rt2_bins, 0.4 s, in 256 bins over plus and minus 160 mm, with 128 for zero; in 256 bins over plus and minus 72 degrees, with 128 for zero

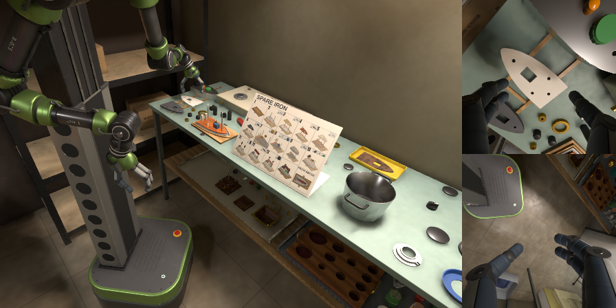R 160 -216 122, 31 1 -95, 95 4 31, 49, tips 0 -34 146, 12 32 147, -12 32 147. L 135 707 77, 0 0 -100, 100 7 0, 95, tips 0 57 145, 12 -55 147, -12 -56 146. Base. Camera 518 -875 775, -6 81 -59, 99 11 4

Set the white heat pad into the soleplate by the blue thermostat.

0 128 128 128 128 128 128 155 128 128 128 128 128 128 128 128 128 126 126 122 128 128 91 62 128 128 128 128 128 128 128 128 128 128 128 128
